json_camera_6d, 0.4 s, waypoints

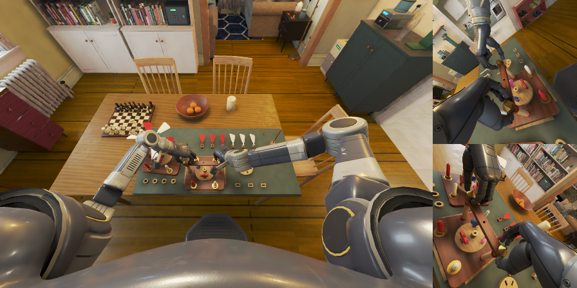R 21 91 747, -1 53 85, -49 -74 46, 33, tips 16 23 124, 24 71 126, 7 71 125, -10 41 65, -21 39 60. L -158 89 748, 1 53 85, -99 12 -7, 34, tips 15 -23 124, 24 -71 125, 6 -71 126, -10 -40 66, -22 -40 59. Base. Head 0 58. Camera 872, 0 -53 -85
{"right": {"position": [0.021, 0.091, 0.747], "rotation": [-0.869, 0.416, -0.268, -0.495, -0.738, 0.459], "gripper": 0.033, "thumb": [0.016, 0.023, 0.124], "index": [0.024, 0.071, 0.126], "middle": [0.007, 0.071, 0.125], "ring": [-0.010, 0.041, 0.065], "little": [-0.021, 0.039, 0.060]}, "left": {"position": [-0.158, 0.089, 0.748], "rotation": [0.141, 0.841, -0.523, -0.990, 0.122, -0.070], "gripper": 0.034, "thumb": [0.015, -0.023, 0.124], "index": [0.024, -0.071, 0.125], "middle": [0.006, -0.071, 0.126], "ring": [-0.010, -0.040, 0.066], "little": [-0.022, -0.040, 0.059]}, "base": [0.000, 0.000, 0.000], "head": [-0.001, 1.012]}

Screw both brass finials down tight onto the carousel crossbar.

{"right": {"position": [0.021, 0.092, 0.747], "rotation": [-0.869, 0.416, -0.268, -0.494, -0.738, 0.459], "gripper": 0.023, "thumb": [0.015, 0.028, 0.124], "index": [0.024, 0.065, 0.126], "middle": [0.007, 0.066, 0.125], "ring": [-0.010, 0.041, 0.065], "little": [-0.022, 0.039, 0.059]}, "left": {"position": [-0.158, 0.089, 0.748], "rotation": [0.141, 0.841, -0.523, -0.990, 0.122, -0.070], "gripper": 0.024, "thumb": [0.015, -0.028, 0.124], "index": [0.024, -0.066, 0.125], "middle": [0.007, -0.066, 0.126], "ring": [-0.010, -0.040, 0.065], "little": [-0.022, -0.040, 0.059]}, "base": [-0.001, 0.000, 0.000], "head": [-0.001, 1.012]}
